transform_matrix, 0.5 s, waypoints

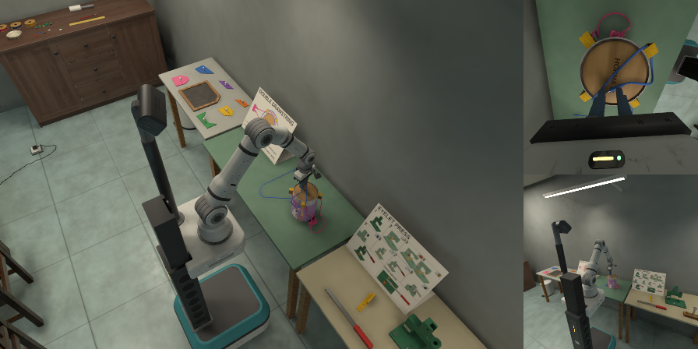R 573 21 214, 1 0 -100, -97 -24 -1, 19. Base. Camera -224 -936 1718, 33 57 -76, 86 -52 -2
matrix: 0.235 -0.972 0.006 0.573 -0.972 -0.235 0.003 0.021 -0.002 -0.006 -1.000 0.214; gripper: 0.019
base: 0.000 0.000 0.000

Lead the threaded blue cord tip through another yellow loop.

matrix: 0.955 -0.295 0.008 0.564 -0.296 -0.955 0.009 0.014 0.005 -0.012 -1.000 0.214
